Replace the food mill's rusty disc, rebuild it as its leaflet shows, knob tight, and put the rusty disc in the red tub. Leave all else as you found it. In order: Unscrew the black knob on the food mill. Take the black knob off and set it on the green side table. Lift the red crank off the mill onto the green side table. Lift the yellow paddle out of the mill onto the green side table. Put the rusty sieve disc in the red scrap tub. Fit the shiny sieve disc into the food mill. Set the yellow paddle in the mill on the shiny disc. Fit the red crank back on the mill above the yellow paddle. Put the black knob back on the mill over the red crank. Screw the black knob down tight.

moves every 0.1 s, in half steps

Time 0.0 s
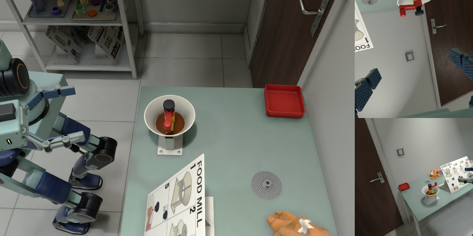C555 R440646358594513532467505594138e374572396

hold
R500496500
R500484500e500484500
R500470500e500468498
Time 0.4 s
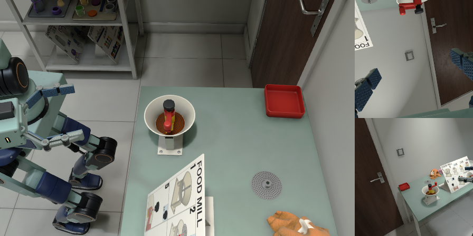C555 R440643358594513532467505594138e374571396

R500458500e500458500
R500450500e499458510
R500450500e499460510
R500456500e500460504
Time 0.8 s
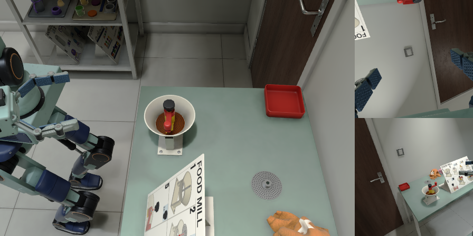C555 R440633358594513532467505594138e373562397

R500460500e500460498
R500462500e500460496
R500460500e500460498
R500460500e500460498
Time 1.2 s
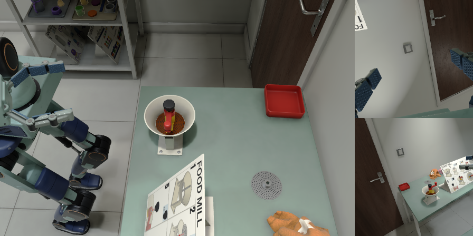C555 R440624358594513532467505594138e373553397

R500460500e500458498
R500462500e500460498
R500466500e501460492
R500478500e501466486
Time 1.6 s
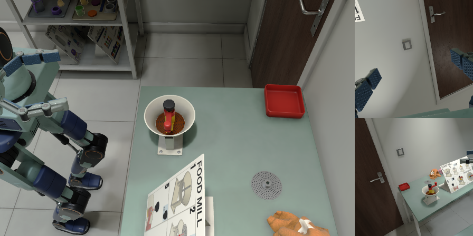C555 R439616358594513532467505594138e374544397

hold
R500500500
hold
hold
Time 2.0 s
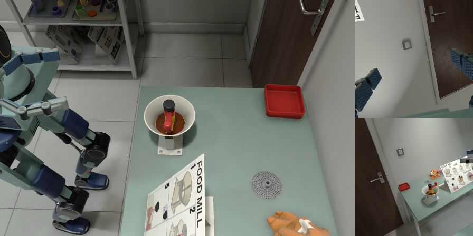C555 R440616358594513532467505594138e374542395

hold
R513508507495500510494
R523514516490500519500
R519510516493500515500
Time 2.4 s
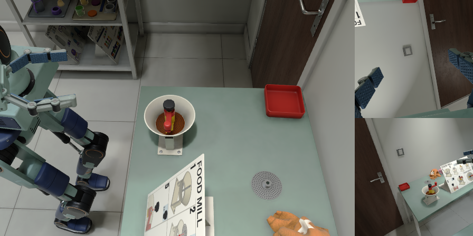C555 R443618360592522532466507594132e373542401

R506504505497500506500e489500513
Re486500499
hold
Re488500499
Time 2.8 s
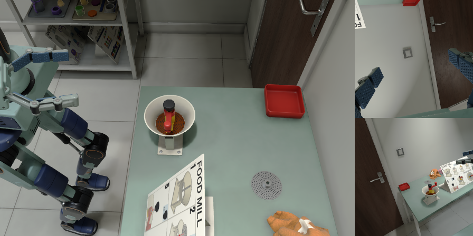C555 R443618360592523532466506594132e371542402

hold
Re484500499
hold
Re482502498
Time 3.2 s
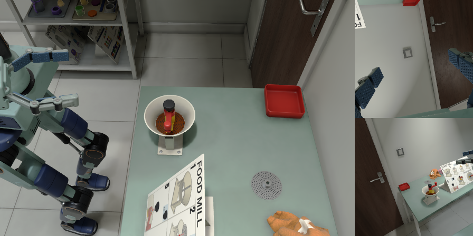C555 R443618360592524531466507594132e368542402

hold
Re480502498
Re476502498
R498498502e474504498
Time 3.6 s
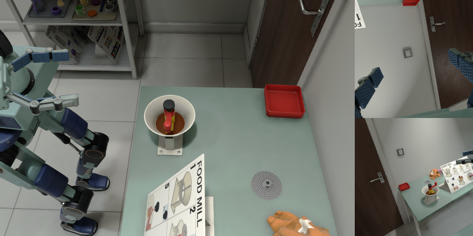C555 R443618360592524532466507594132e364542401

Re472504497
Re468506495
R500500500500500500500e466508493
Re461510492
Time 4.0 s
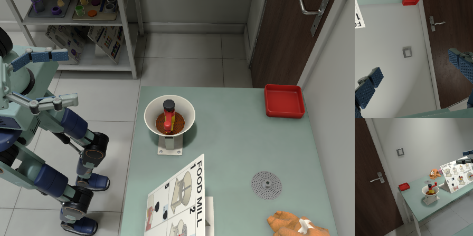C555 R443618360592523532466507594132e358543401

R500500500500500500487e453512492
R517512512495498514500e441516507
R540530528485496535474e441516531
R555538537476498548500e464510539
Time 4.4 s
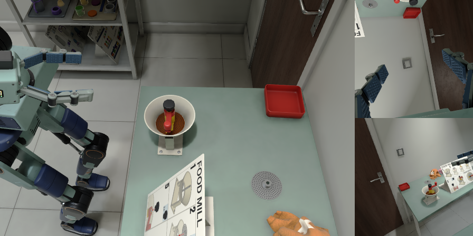C555 R449622364586540531463508593108e347546402

R559542539473498552500e493502532
R546530528480498538500e503500512
R519512510491500515500e492502497
R502502502e483504488
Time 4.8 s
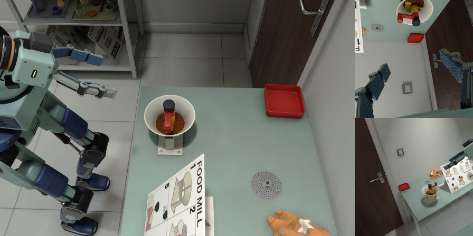C555 R457627369575561526460510591106e346546405

R500502502498500502487e483504486
R525518516490498519500e517494493
R548532528483496537500e556484499
R540526524487498531500e549486496
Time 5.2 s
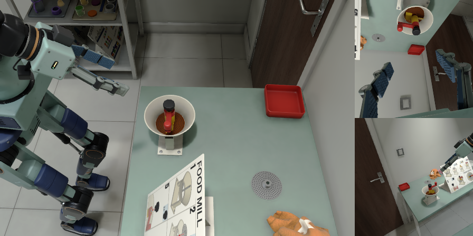C555 R463631373563575522457510590093e350545403

R515510509495500512500e511496489
Re489502485
R506504505497498506487
R532524521490496525500
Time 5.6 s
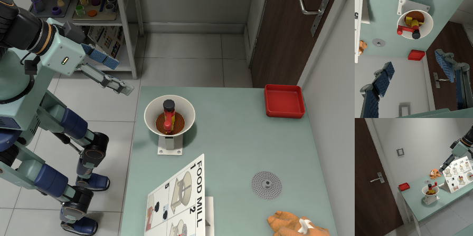C555 R465632374558579520456510589085e352544401

R557540535482494545478
R567546540477494550500
R567546540477494550483
R565548540479492550500
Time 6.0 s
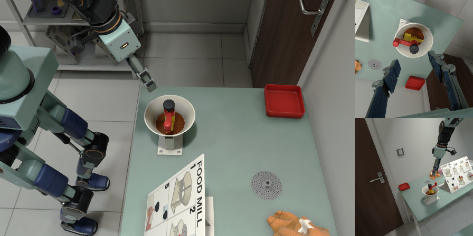C555 R480642383523597508448505586057e379542399

R563558538482492547488
R548574528487496535500
R527576516492498519500e593532512
R509558507497498508500
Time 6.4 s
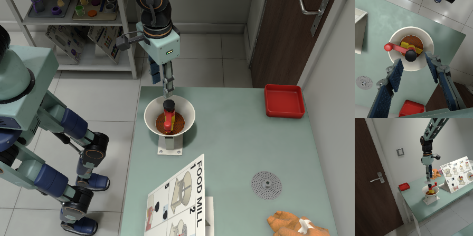C555 R489657388499600500445500583050e409549400

R502536502500500500500
R498516498
hold
hold
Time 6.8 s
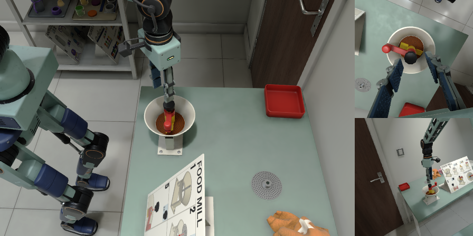C555 R489661388500600500445500584050e411550400

hold
R504512498
R510524497
R516538495
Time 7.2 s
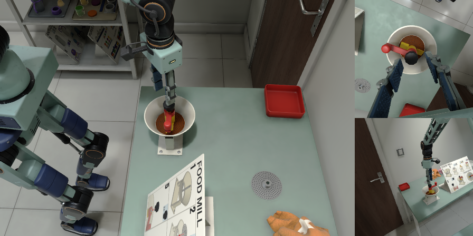C555 R490664388500600500445500584050e413551400

R518546496498500498500
R514546497
R506536499
R500526498
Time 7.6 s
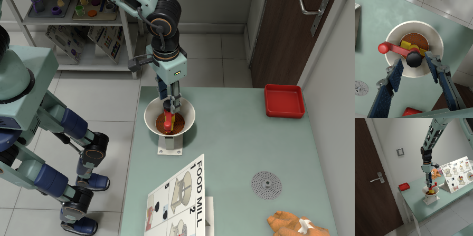C555 R493673387500600499445501584050e419554400

R500520500
R500510500
hold
R500500500
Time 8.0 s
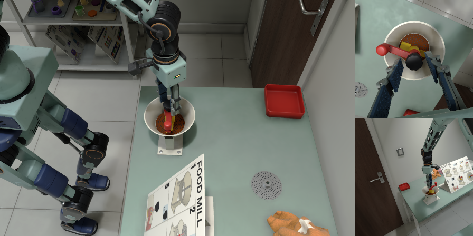C555 R493675387501600499445501584050e421555400

R500500500500500500460
R500500500500500500460
R500500500500500500460
R500500500500500500460
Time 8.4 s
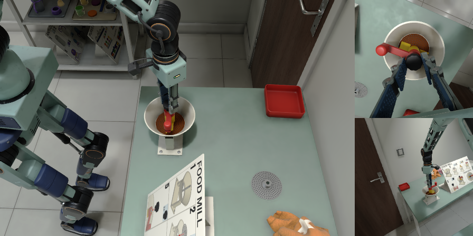C555 R492675387501600499445501584033e421555400

hold
hold
hold
hold
R500500500500454500500
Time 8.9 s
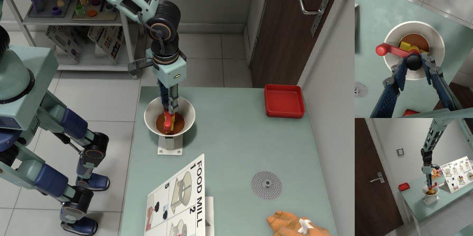C555 R492675387501600499445501584032e421555400

R500500500500410500500
R500500500500394500500
R500500500500392500500
R500500500500392500500
